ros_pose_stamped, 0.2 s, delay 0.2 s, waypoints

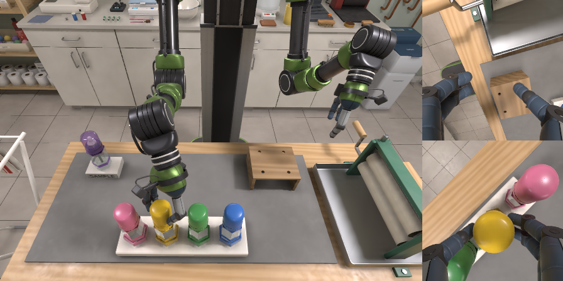R 737 -194 183, 26 -22 -94, -65 -76 0, 42, tips 0 -30 145, 12 29 146, -12 30 147. L 474 300 232, 0 -1 -100, 93 -37 1, 60, tips 0 40 146, 12 -38 146, -12 -38 147. Base. Camera 988 -83 734, -66 1 -75, 0 100 2
right_pose: {position: {x: 0.7374, y: -0.1940, z: 0.1835}, orientation: {x: 0.925, y: -0.339, z: 0.162, w: 0.059}}
right_gripper: {position: 0.0425}
right_thumb: {thumb_x: 0.0000, thumb_y: -0.0297, thumb_z: 0.1448}
right_index: {index_x: 0.0115, index_y: 0.0294, index_z: 0.1463}
right_middle: {middle_x: -0.0115, middle_y: 0.0303, middle_z: 0.1466}
left_pose: {position: {x: 0.4743, y: 0.3005, z: 0.2324}, orientation: {x: 0.827, y: 0.563, z: -0.002, w: 0.004}}
left_gripper: {position: 0.0604}
left_thumb: {thumb_x: 0.0000, thumb_y: 0.0395, thumb_z: 0.1458}
left_index: {index_x: 0.0115, index_y: -0.0380, index_z: 0.1464}
left_middle: {middle_x: -0.0115, middle_y: -0.0381, middle_z: 0.1465}
base: {forward: 0.0000, left: 0.0000, turn_left: 0.000}

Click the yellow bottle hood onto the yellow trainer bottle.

right_pose: {position: {x: 0.7376, y: -0.1950, z: 0.1773}, orientation: {x: 0.925, y: -0.339, z: 0.162, w: 0.059}}
right_gripper: {position: 0.0269}
right_thumb: {thumb_x: 0.0000, thumb_y: -0.0175, thumb_z: 0.1418}
right_index: {index_x: 0.0115, index_y: 0.0186, index_z: 0.1435}
right_middle: {middle_x: -0.0115, middle_y: 0.0185, middle_z: 0.1443}
left_pose: {position: {x: 0.4745, y: 0.3005, z: 0.2323}, orientation: {x: 0.830, y: 0.558, z: -0.002, w: 0.002}}
left_gripper: {position: 0.0597}
left_thumb: {thumb_x: 0.0000, thumb_y: 0.0395, thumb_z: 0.1459}
left_index: {index_x: 0.0115, index_y: -0.0384, index_z: 0.1463}
left_middle: {middle_x: -0.0115, middle_y: -0.0387, middle_z: 0.1465}
base: {forward: -0.0004, left: 0.0002, turn_left: 0.000}
